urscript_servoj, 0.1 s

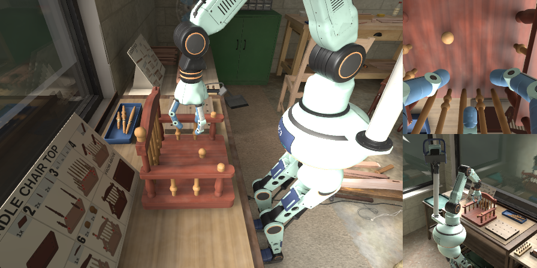R joints -16 22 108 -2 44 -43, 445 129 229, 0 0 -100, 50 87 0, 54, tips 0 -35 147, 30 17 147, -30 18 147. Torso joints 301. Base. Camera 439 707 633, -3 -79 -61, -100 3 1
servoj([-0.2783, 0.3889, 1.8786, -0.0353, 0.7706, -0.7444])
rq_move(158)
set_thumb([0.000, -0.035, 0.147])
set_index([0.030, 0.017, 0.147])
set_middle([-0.030, 0.018, 0.147])
set_torso([0.301])
set_base([0.000, 0.000, 0.0000])

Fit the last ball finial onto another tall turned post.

servoj([-0.2279, 0.4082, 1.9908, -0.0369, 0.6406, -0.7899])
set_index([0.030, 0.018, 0.147])
